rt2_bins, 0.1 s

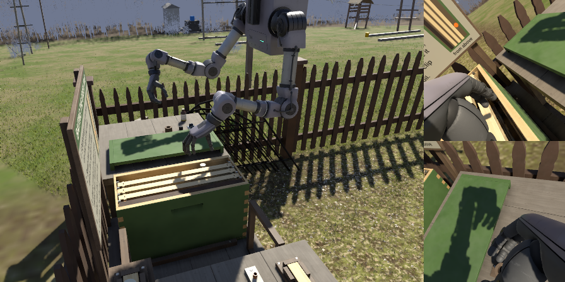R 534 -177 211, -51 55 -66, 81 8 -58, 35, tips 15 22 124, 23 72 125, 5 72 126, -13 72 121, -33 72 109. L 473 301 142, 3 3 -100, -99 15 -2, 96, tips 15 9 124, 26 -102 125, 5 -101 127, -14 -88 124, -33 -72 110. Base. Camera 777 1404 783, -28 -84 -47, -95 32 -1

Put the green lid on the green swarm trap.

0 128 128 128 128 128 128 163 128 128 128 128 128 128 128 128 128 128 128 128 128 128 128 128 128 128 128 128 128 0 128 128 128 128 128 128 128 128 128 128 124 127 128 127 127 128 128 128
